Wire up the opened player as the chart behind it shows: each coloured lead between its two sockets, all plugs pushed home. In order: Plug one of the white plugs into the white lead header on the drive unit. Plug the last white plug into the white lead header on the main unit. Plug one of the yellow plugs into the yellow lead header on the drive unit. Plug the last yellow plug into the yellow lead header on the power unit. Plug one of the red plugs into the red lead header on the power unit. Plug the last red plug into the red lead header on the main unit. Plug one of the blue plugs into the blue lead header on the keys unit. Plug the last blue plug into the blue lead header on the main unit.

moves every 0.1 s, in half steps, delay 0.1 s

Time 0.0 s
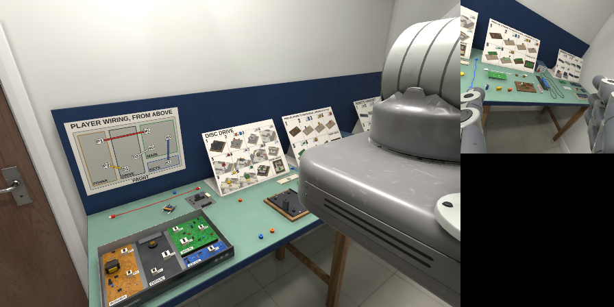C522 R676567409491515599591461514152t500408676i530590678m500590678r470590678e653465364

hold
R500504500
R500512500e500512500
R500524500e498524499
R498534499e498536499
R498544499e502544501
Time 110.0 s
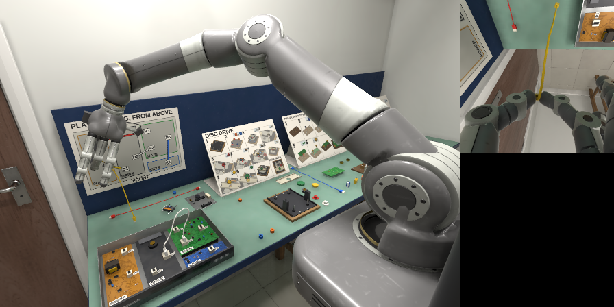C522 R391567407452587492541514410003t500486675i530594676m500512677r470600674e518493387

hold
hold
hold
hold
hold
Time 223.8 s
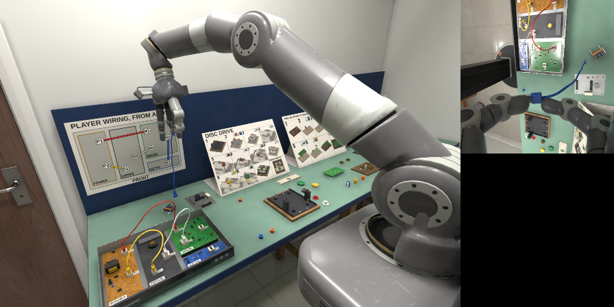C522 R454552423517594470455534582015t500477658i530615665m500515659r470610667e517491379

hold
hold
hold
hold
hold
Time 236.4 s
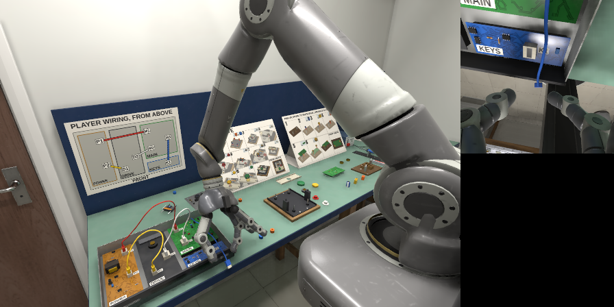C522 R491623373515590459581512557045t500457676i530623659m500525678r470622659e522478367

Rt500513500
Rt500502499m500497499
Rt500503499i500500499m500493498r500501499
Rt500506500i500502498m500500499r500502498
Rt500505499i500502498m500497499
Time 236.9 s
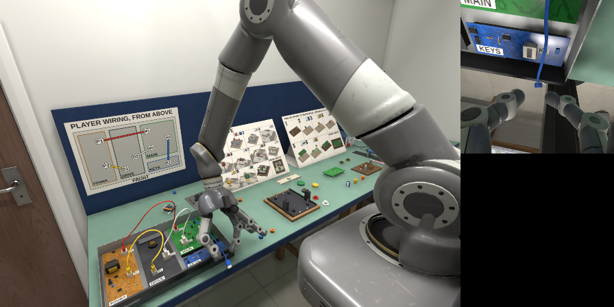C522 R491623373515590459581512558028t500469676i530622659m500520677r470622659e522478367

Rt500508498i500499500m500493498r500499501
Rt500501500i500504496m500502501r500503497
Rt500501501i500503497m500505502r500505496
R501504498i500503497
R502518496i500503497r500503497
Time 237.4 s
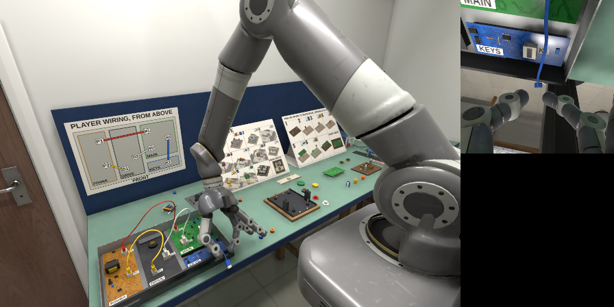C522 R491623373515590459581512558021t500475675i530618662m500520677r470622660e522478367

R503528495i500503497m500501500
R503526495499500502500i500505496
R502522496499500502500
R504518497i500506495
R502516496i500505496
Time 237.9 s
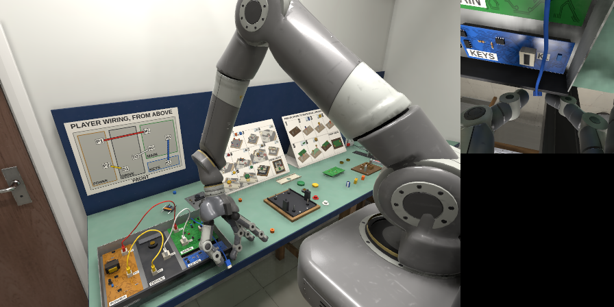C522 R491629372515590459581513558024t500475676i530619662m500522678r470625657e519481369

Ri500504496
hold
Rt500503500m500497500
Rt500506500m500495500
Rm500495500
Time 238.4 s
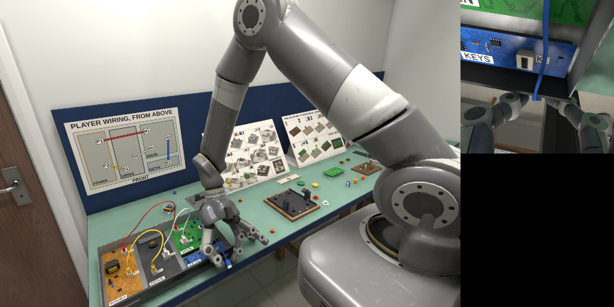C522 R492631371515590459581513558023t500476676i530624657m500522678r470625657e519482370

Rt500505500m500495500
Rt500505500m500495500
Rt500505500m500495500
Rt500506498i500499501m500491497r500499501
Rt500512494i500494505m500479490r500493506
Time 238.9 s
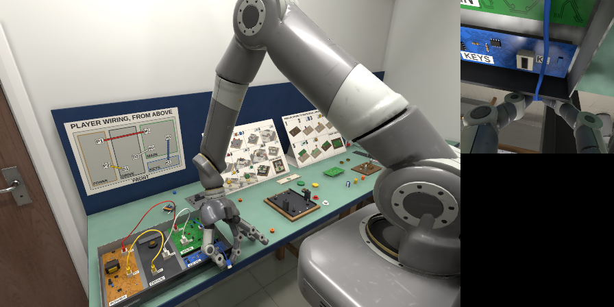C522 R492631371515590459581513558011t500482676i530624657m500516679r470625657e519482370

Rt500519490i500493506m500469483
Rt500519490i500492506m500469483r500492506
Rt500520491i500492506m500469484r500492506
R499482502i500492506r500492506
R498460504t500519492i500492505r500492505
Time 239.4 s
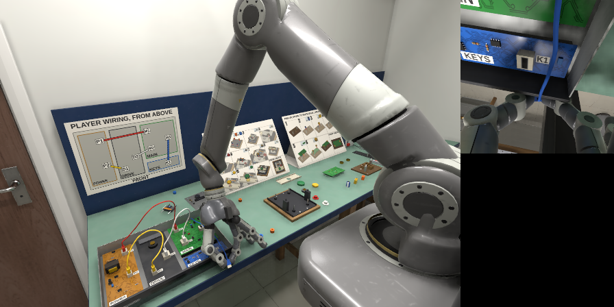C522 R492631371515590459581513558007t500484675i530615664m500515678r470615664e519482370

R497452505i500492505r500492505
R497456505i500492505r500492505
R498472504i500492505m500468483r500492505
Ri500492504r500492504
Ri500493503
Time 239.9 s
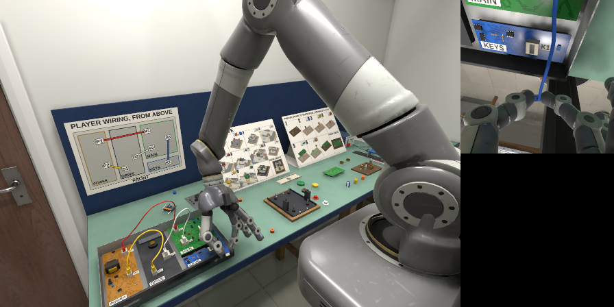C522 R491621372515590459581513558007t500484675i530603672m500515678r470603673e523476366

Ri500494502r500496502
Rr500496501
R499498502
R496484507501494498500
R493464514504488497500
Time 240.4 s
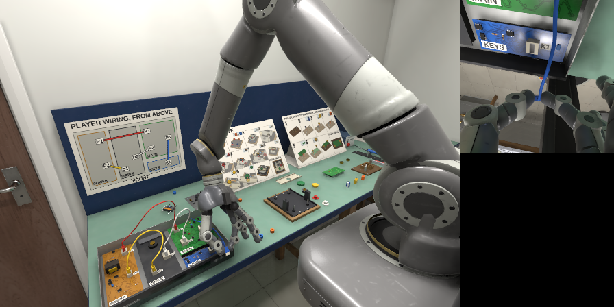C522 R491620373515590459580513558007t500484675i530594676m500515678r470594676e523476366

R487442522504478496500
R482426531506470496500
R479428541508462497500
R477436546508458497500
R473446549509456500500
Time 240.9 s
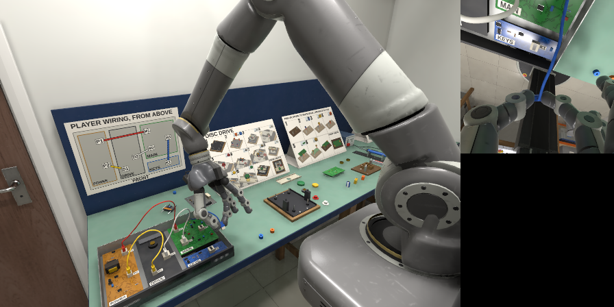C522 R487603381527592470562507578007t500484675i530594676m500515678r470594676e525472360

R475454550508456502500
R478456549509456500500
R477458551509456500500
R474460552507456499500
R474464552507456499500
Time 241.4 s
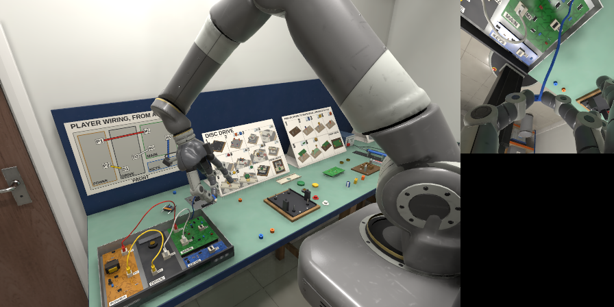C522 R480590396534594490525501597007t500484675i530594676m500515678r470594676e525471357

R473468554506456501500
R472472555505456503500
R473476558504456504500
R470480559504456504500
R470482559506456505500
